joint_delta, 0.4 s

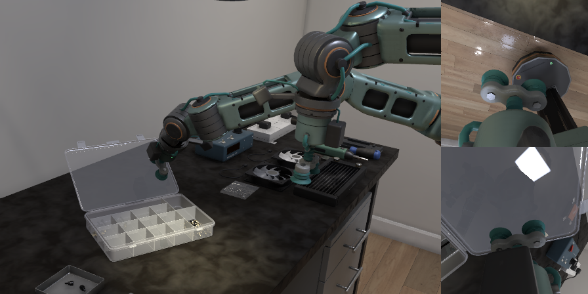R joints 110 4 -3 48 40 -37 -55, 739 -447 821, 20 -57 -80, 25 -76 60, 0. L joints 142 -10 43 71 52 -66 130, 557 22 998, 0 -2 -100, -65 -76 1, 40. Torso joints 489. Camera 873 689 1297, -23 -91 -34, -97 22 7

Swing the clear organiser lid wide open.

R412553492312407294486500 L501511498506499502496500
